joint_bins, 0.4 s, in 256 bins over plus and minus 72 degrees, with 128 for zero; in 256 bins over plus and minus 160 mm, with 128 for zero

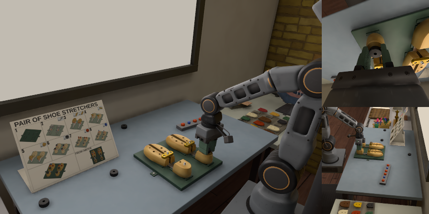R joints 0 -12 137 0 55 -169, 327 -1 76, 0 0 -100, 19 98 0, 29. Torso joints 327. Base. Camera -50 773 600, 57 -72 -40, -77 -64 5

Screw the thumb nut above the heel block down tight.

128 128 128 128 128 148 50 128 128 128 128
